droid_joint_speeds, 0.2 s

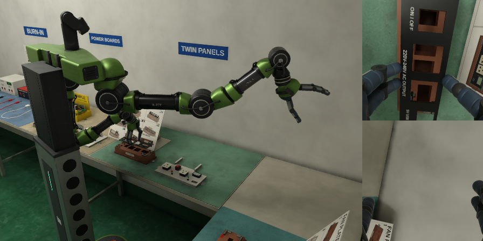R joints 50 82 48 0 -116 0, 597 -840 1367, 52 -63 -58, 37 -45 81, 126, tips 0 -75 146, 12 73 146, -12 74 147. L joints -22 -14 134 -21 -85 -150, 395 133 922, 0 -2 -100, 97 22 -1, 53, tips 0 34 145, 12 -35 147, -12 -35 147. Torso joints 639. Base. Camera -551 -1365 1831, 61 68 -41, 74 -67 -2

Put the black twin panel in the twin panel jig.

[0.00, 0.00, -0.01, 0.00, 0.01, 0.00, 0.00, 0.000, 0.000, 0.000, 0.000, 0.000, 0.000, 0.000, 0.000, 0.000, 0.06, -0.08, -0.16, 0.04, 0.20, 0.02, 0.70, 0.000, 0.000, 0.000, 0.000, 0.000, 0.000, 0.000, 0.000, 0.000, 0.000, 0.000, 0.000, 0.00]
